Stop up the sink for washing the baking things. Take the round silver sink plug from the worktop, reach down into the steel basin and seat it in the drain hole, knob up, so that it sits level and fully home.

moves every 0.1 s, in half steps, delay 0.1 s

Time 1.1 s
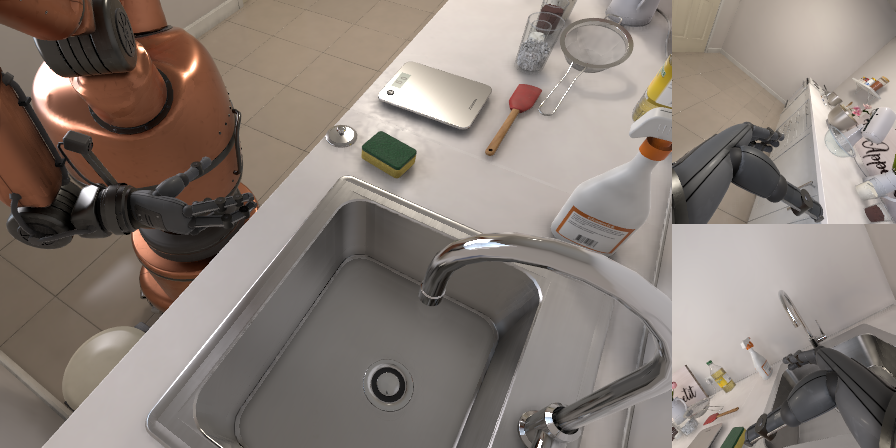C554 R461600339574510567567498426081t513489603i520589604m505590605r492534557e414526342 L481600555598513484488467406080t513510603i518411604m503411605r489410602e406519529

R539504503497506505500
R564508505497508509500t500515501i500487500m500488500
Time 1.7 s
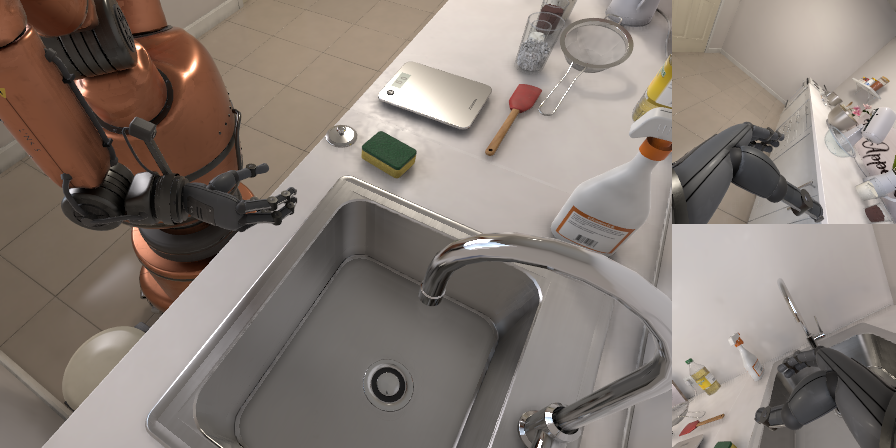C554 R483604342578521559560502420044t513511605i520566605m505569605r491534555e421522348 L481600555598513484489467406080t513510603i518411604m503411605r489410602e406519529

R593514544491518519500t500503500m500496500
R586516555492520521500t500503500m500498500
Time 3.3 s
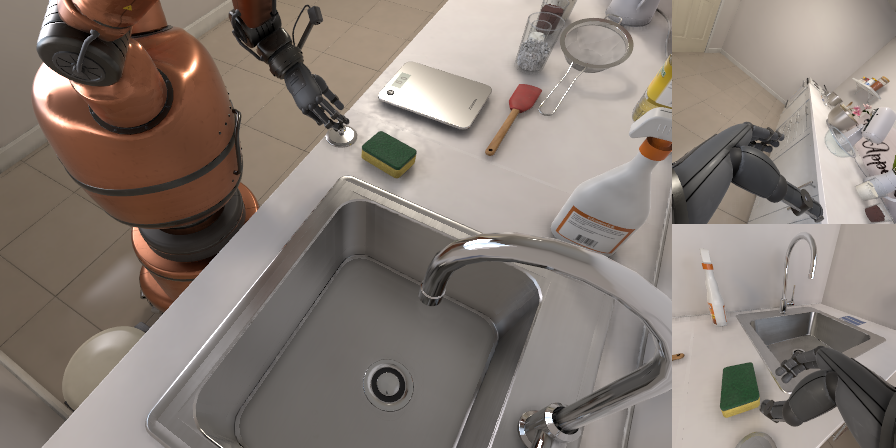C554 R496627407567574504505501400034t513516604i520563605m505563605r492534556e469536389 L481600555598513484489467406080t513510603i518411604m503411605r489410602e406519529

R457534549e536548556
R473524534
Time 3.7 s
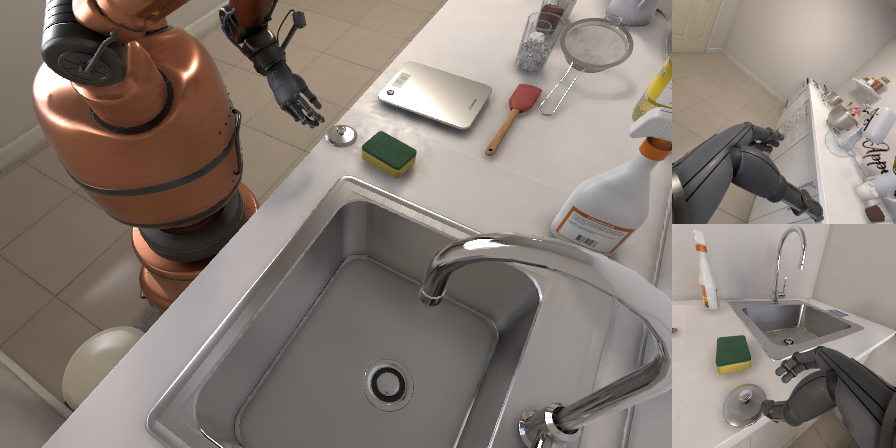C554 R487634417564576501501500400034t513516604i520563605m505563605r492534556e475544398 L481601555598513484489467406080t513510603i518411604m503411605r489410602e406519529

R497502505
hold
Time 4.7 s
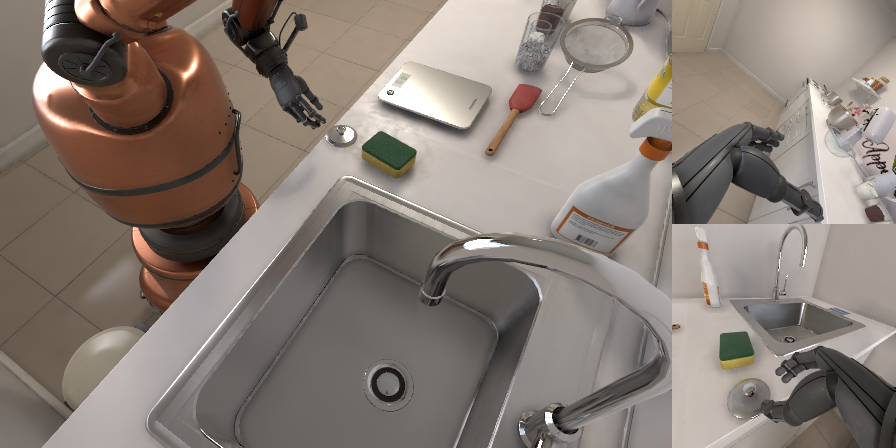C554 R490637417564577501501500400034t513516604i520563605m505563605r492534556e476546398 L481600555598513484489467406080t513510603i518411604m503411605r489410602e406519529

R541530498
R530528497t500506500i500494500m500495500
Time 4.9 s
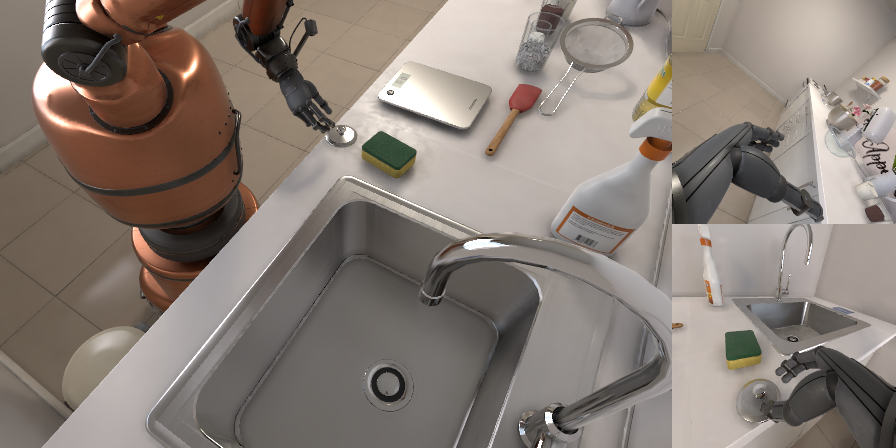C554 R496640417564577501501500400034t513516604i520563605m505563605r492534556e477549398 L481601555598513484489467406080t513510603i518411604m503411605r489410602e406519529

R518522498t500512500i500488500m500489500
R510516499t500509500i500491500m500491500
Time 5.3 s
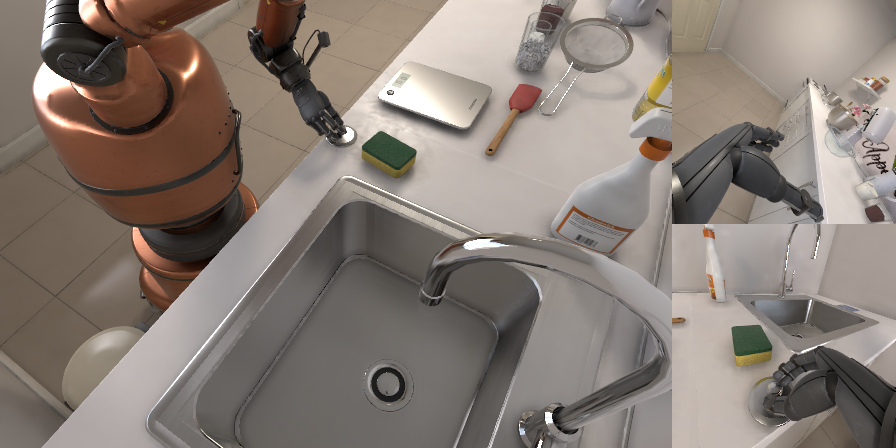C554 R499644417564577501501500400017t513524605i520554606m505554605r492534556e479552398 L481600555598513484489467406080t513510603i518411604m503411605r489410602e406519529

hold
Rt500506499i499496500m500497500
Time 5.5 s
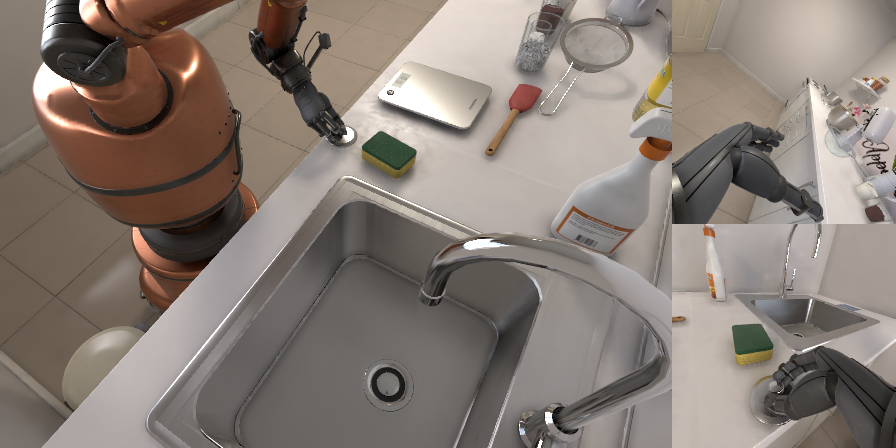C554 R499645417564577501501500400017t513526604i520555605m505555605r492534554e479552398 L481600555598513484489467406080t513510603i518411604m503411605r489410602e406519529

Ri499496499m500497499r500500498
Rr500500498
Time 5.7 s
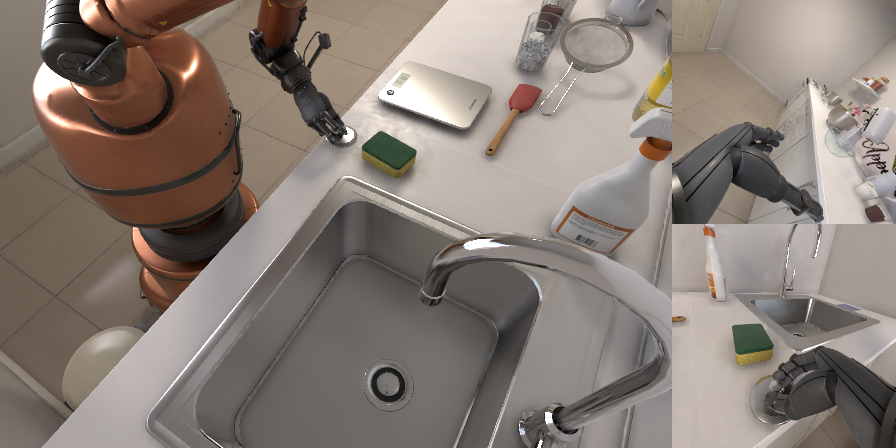C554 R499645417564576501501500400016t513526604i520555605m505555605r492534553e479552398 L481600555598513484489467406080t513510603i518411604m503411605r489410602e406519529

Rm500496499r500500498
Rt500506498m500497499r500500498
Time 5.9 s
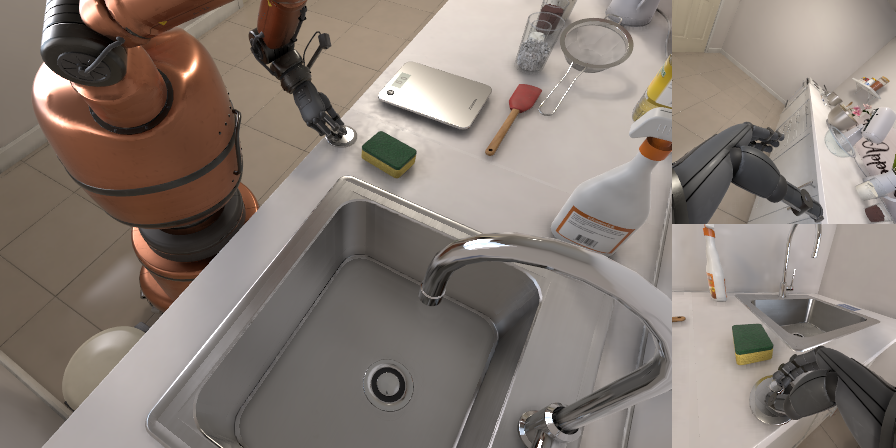C554 R499645417564576501501500400016t513526604i520554605m505554605r492534552e479552398 L481600555598513484489467406080t513510603i518411604m503411605r489410602e406519529

R500492500
R499480498
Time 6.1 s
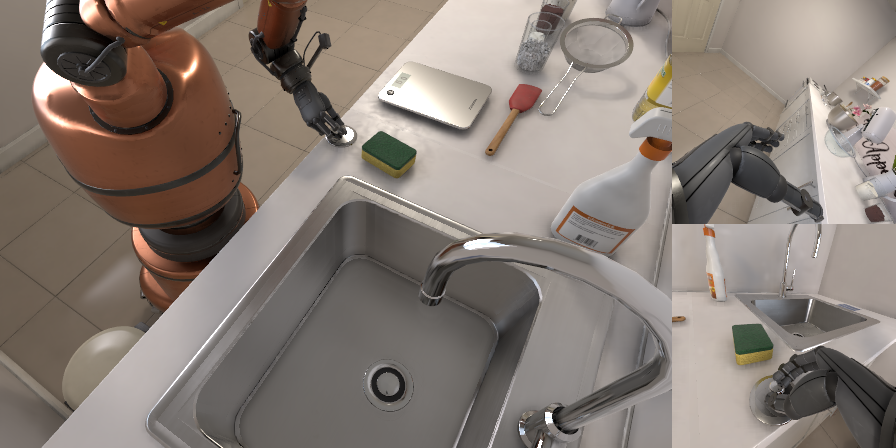C554 R499645417564577501501500400015t513526604i520554605m505554605r492534551e479552398 L481600555598513484489467406080t513510603i518411604m503411605r489410602e406519529

R499462496r500501498e486472483
R498450494e480460477
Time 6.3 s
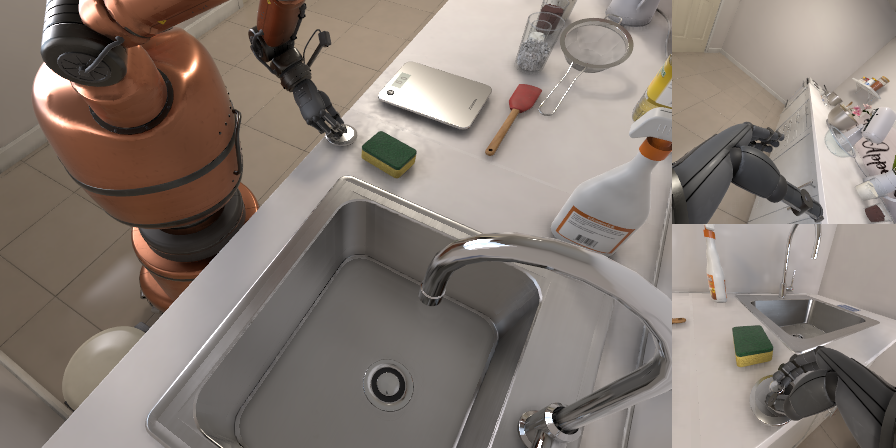C554 R499642417564576501502500400015t512526604i520554605m505554605r492534550e477549396 L481601555598513484489467406080t513510603i518411604m503411605r489410602e406519529

R498452488
R500460485
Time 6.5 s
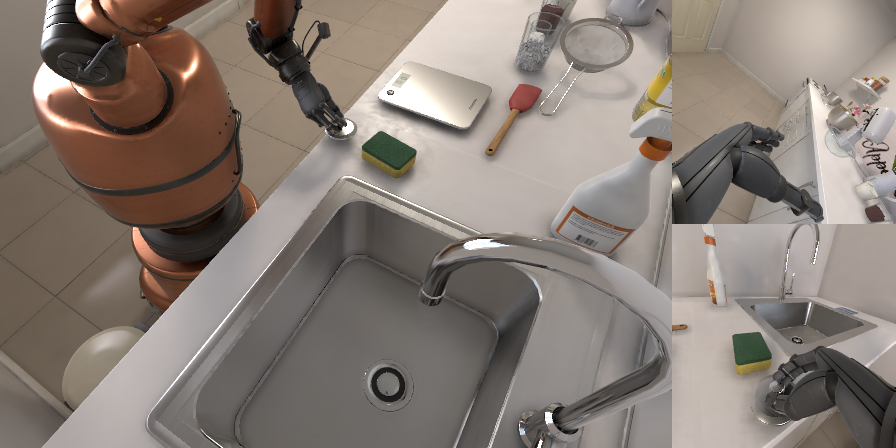C554 R499636416564576501502500400015t512526604i520554605m505554605r492535549e475544394 L481600555598513484488467406080t513510603i518411604m503411605r489410602e406519529

R501476491
R501492497
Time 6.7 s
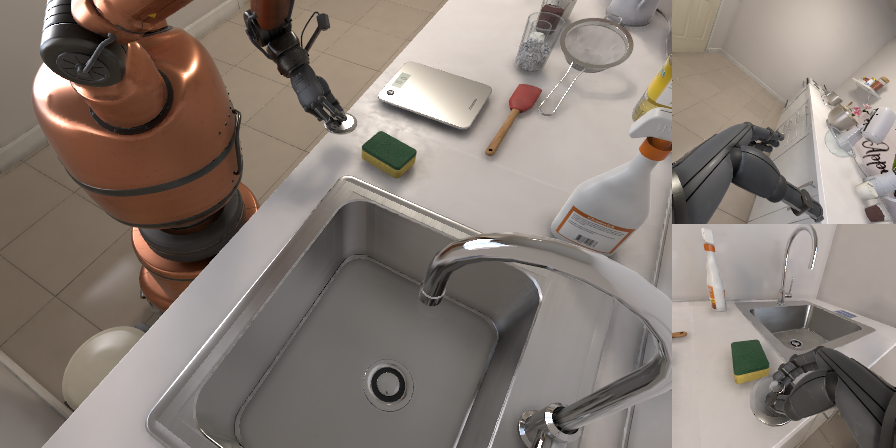C554 R499633414564576501501500400015t512526604i520554605m505554605r492535548e473541392 L481600555598513484488467406080t513510603i518411604m503411605r489410602e406519529

hold
hold
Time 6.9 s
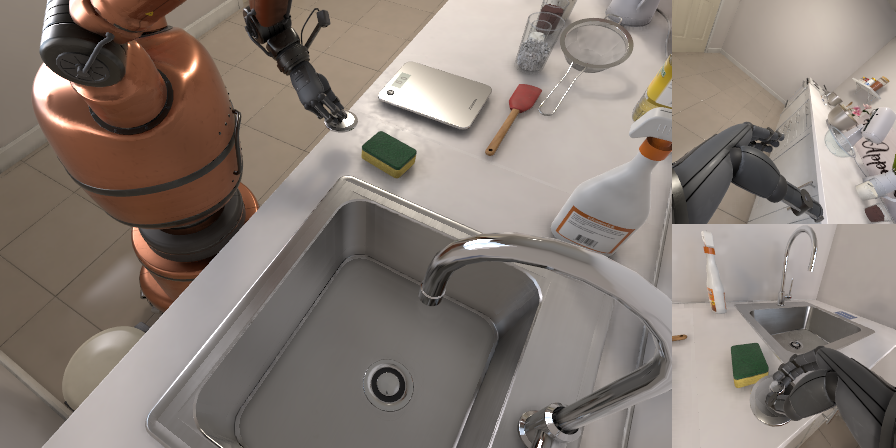C554 R499632414564577501501500400015t512526604i520554605m505554605r492535548e473541392 L481601555598513484489467406080t513510603i518411604m503411605r489410602e406519529

R500490481500504500500
R500482460500510500500
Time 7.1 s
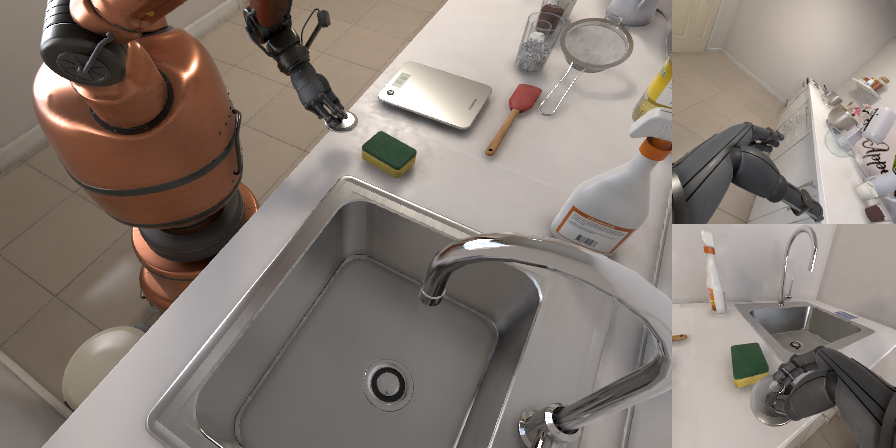C554 R500632413564577500500500400015t512526604i520554605m505554605r492535548e472540391 L481601555598513484489467406080t513510603i518411604m503411605r489410602e406519529

R501480435500516500500
R503482415500520500500
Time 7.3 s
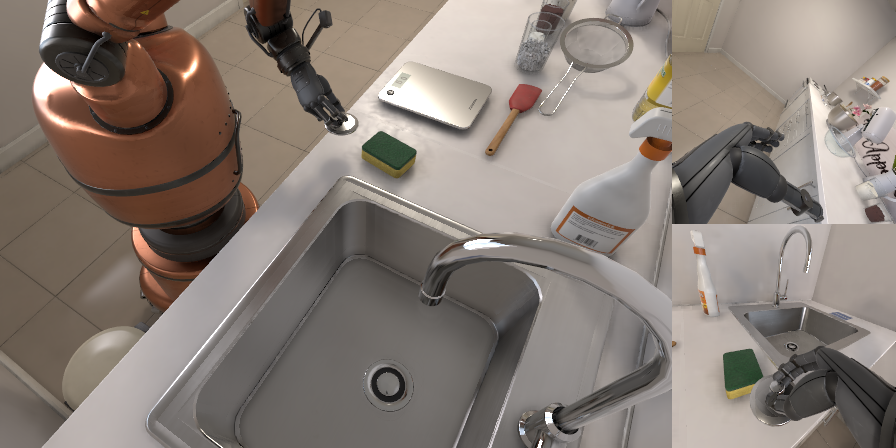C554 R500630406564577497495500400015t512526604i520554605m505554605r492535548e470537387 L481600555598513484488467406080t513510603i518411604m503411605r489410602e406519529

R503486403500524500500e469478441
R502492399500524500500e471484442
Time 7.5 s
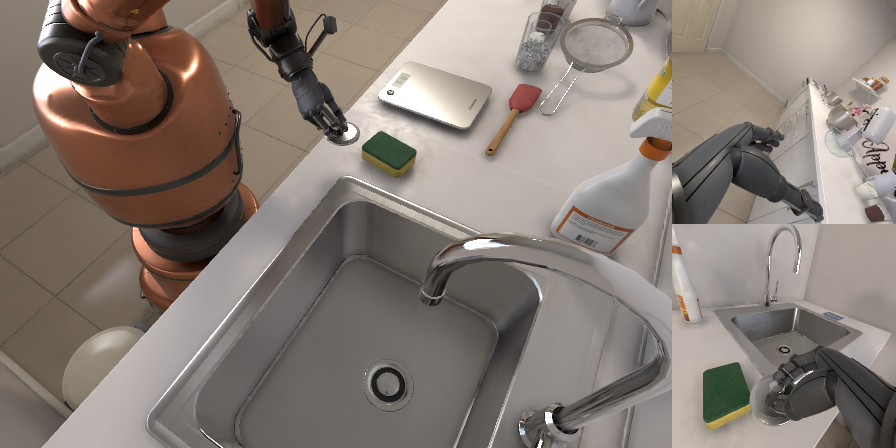C554 R500628396564577491486500401015t512526604i520554605m505554605r492535548e466535381 L481600555598513483488467406080t513510603i518411604m503411605r489410602e406519529

R503496396500524500500
R503498396500526500500
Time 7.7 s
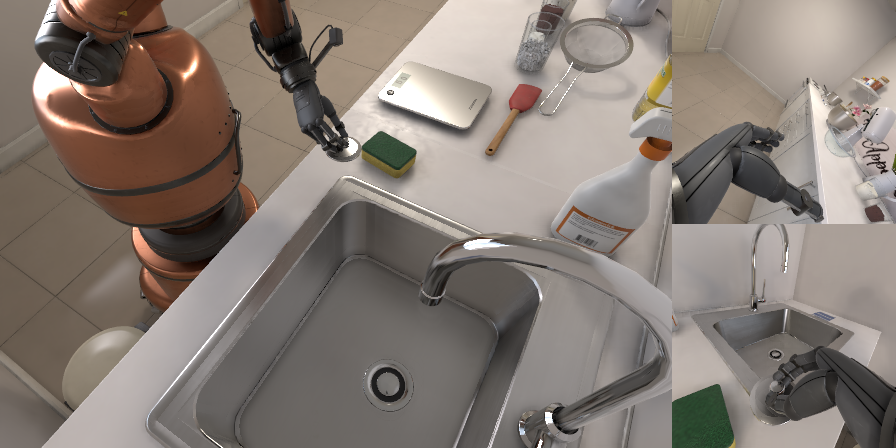C554 R500628384563577486477500403015t512526604i520554605m505554605r492535548e463533375 L481600555598513483488467406080t513510603i518411604m503411605r489410602e406519529

R503498396500526500500
R505498396498524501500
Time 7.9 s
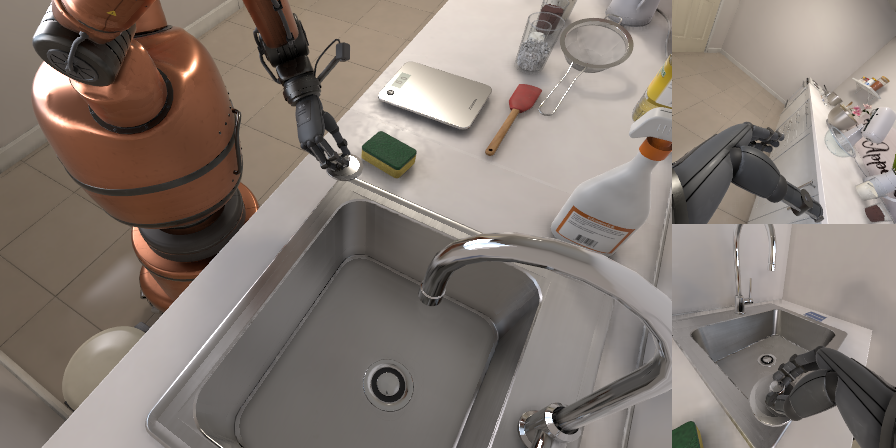C554 R501628373561577480468500405015t512526604i520554605m505554605r492535548e460531371 L481601555598513483488467406080t513510603i518411604m503411605r489410602e406519529

R505500396498524501500
R504502398500526500500t502506499m500496499r500501500e476500463
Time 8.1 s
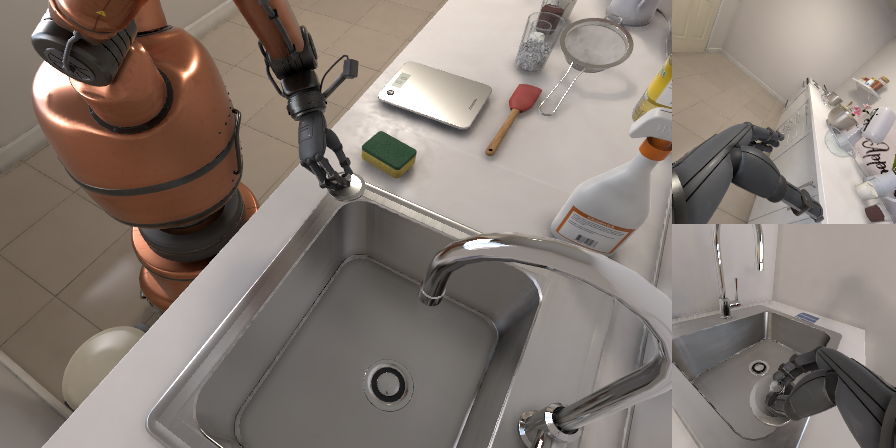C554 R501628361558577474459500409015t512526604i520554605m505554605r492535548e457531367 L481600555598513483488467406080t513510603i518411604m503411605r489410602e406519529

R503504396500526500500e480506462
R503512396500524500500
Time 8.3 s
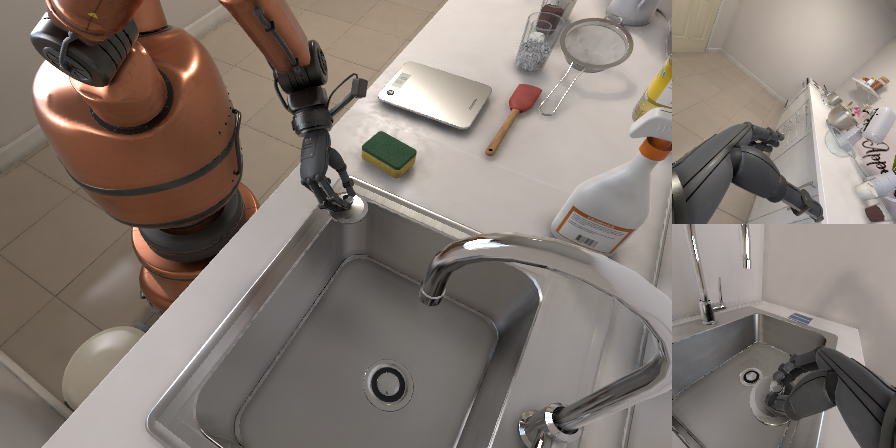C554 R502628350556577468450500413015t513526604i520554605m505554605r492535548e455531363 L481601555598513484488467406080t513510603i518411604m503411605r489410602e406519529

R504526398500524500500
R506540404500526500500
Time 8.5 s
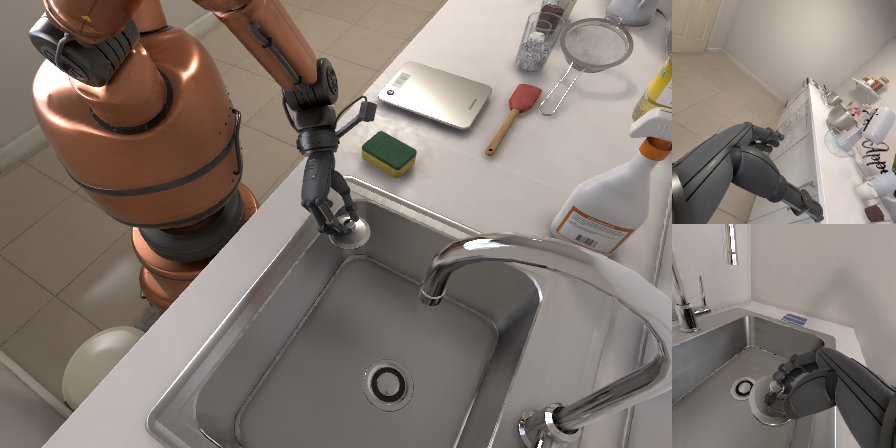C554 R502631338553577463443500418015t513526604i520554605m505553605r492536548e455534360 L481600555598513484488467406080t513510603i518411604m503411605r489410602e406519529

R505554415499526498500
R504568425499524498500
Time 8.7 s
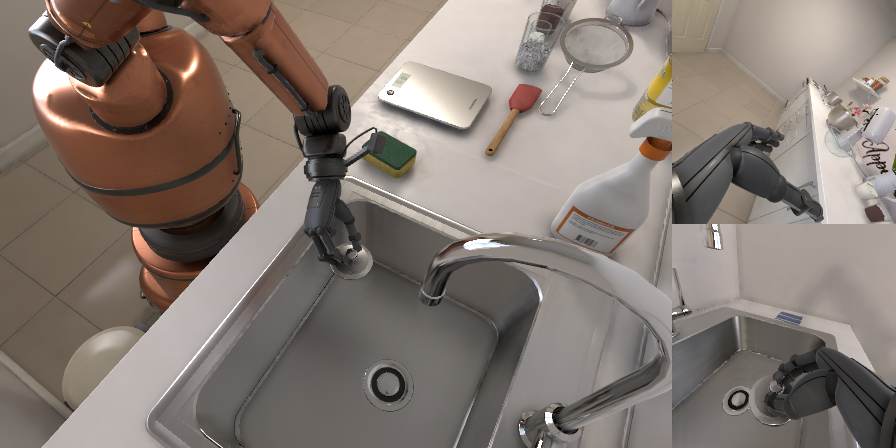C554 R502637328549577458435500424015t513526604i520554605m505553605r492536548e457539357 L481600555598513484488467406080t513510603i518411604m503411605r489410602e406519529

R502582439500522500500
R502590451500518500500t499506498i500498500m500497498e532584475
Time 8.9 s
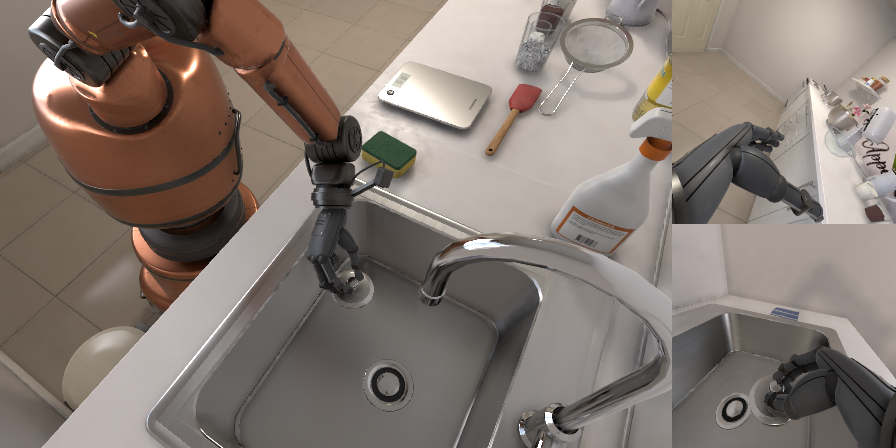C554 R503646321545577454429500430015t513526604i520554605m505553605r492536548e461547354 L481600555598513484488467406080t513510603i518411604m503411605r489410602e406519529

R502578466500510500500e523574480
R500560475
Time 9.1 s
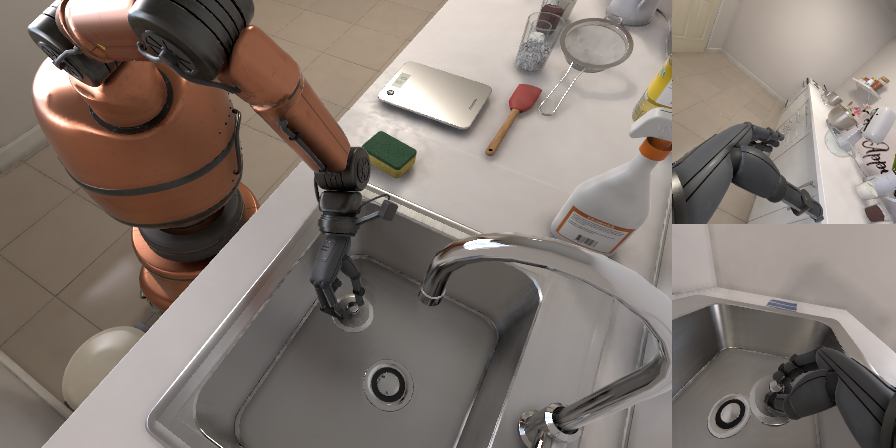C554 R503655317543577452426500433015t513526604i520554605m505554604r492536548e464556352 L481600555598513484489467406080t513510603i518411604m503411605r489410602e406519529

R498536486
R498518494
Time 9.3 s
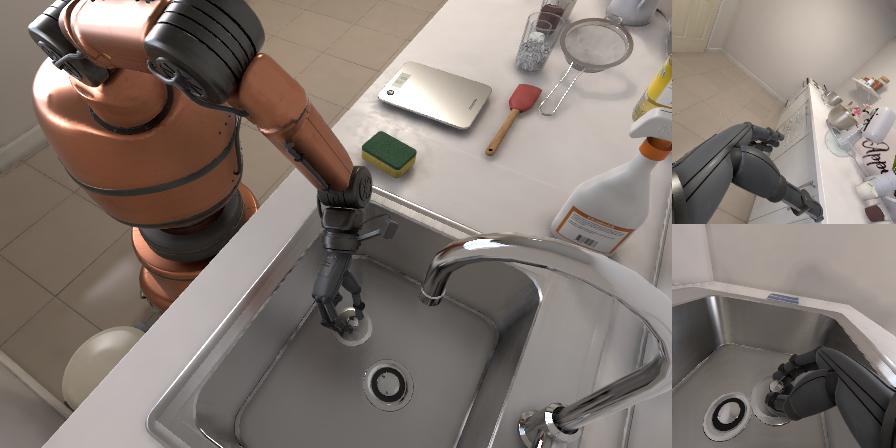C554 R503659315543577452425500433015t512526604i520554605m505554604r492536548e464560351 L481600555598513484489467406080t513510603i518411604m503411605r489410602e406519529

R501508497
hold
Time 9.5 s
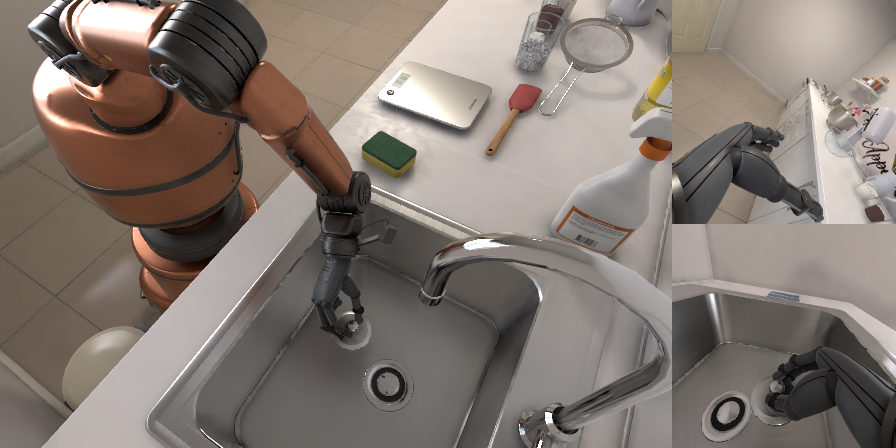C554 R503660315543577452426500433015t512526604i520554605m505554604r492536548e465561351 L481600555598513484489467406080t513510603i518411604m503411605r489410602e406519529

hold
hold
